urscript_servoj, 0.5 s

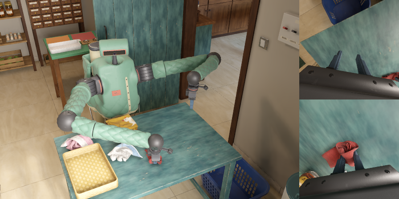R joints 103 32 -107 89 -60 84 -12, 802 -83 21, -30 14 -94, 85 -41 -33, 24. L joints 114 67 -95 125 106 -98 -72, 594 324 161, 0 0 -100, 76 -65 0, 44. Torso joints 448. Base. Camera 1937 -736 1282, -74 40 -54, 48 87 -1
servoj([1.8047, 0.5534, -1.8633, 1.5516, -1.0396, 1.4655, -0.2081]) # right
rq_move(199) # right
servoj([1.9834, 1.1659, -1.6617, 2.1793, 1.8582, -1.7107, -1.2483]) # left
rq_move(152) # left
set_torso([0.448])
set_base([0.000, 0.000, 0.0000])

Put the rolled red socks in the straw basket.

servoj([1.7526, 0.5487, -1.8253, 1.4886, -0.9098, 1.5395, -0.2536]) # right
rq_move(228) # right
set_base([0.000, 0.000, 0.0003])
